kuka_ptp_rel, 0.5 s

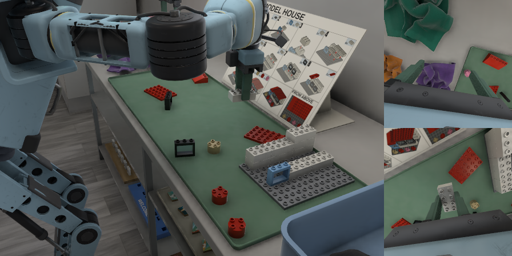R joints 123 60 -94 100 93 -90 50, 510 -352 111, 1 0 -100, -18 -98 0, 30. L joints 134 40 -103 87 103 -88 46, 564 241 163, 0 0 -100, 0 -100 0, 110. Torso joints 404. Base. Camera 21 -1059 490, 38 78 -50, 90 -44 0

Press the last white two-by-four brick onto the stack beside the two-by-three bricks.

R: PTP_REL {A1 -1.00, A2 8.80, A3 0.46, A4 -9.31, A5 -1.11, A6 -0.95, A7 -25.87}
R: GRIP(0.3)
L: PTP_REL {A1 -0.45, A2 -0.02, A3 -0.18, A4 -0.05, A5 -0.12, A6 0.32, A7 -0.07}
SET_torso({t1 2.5})
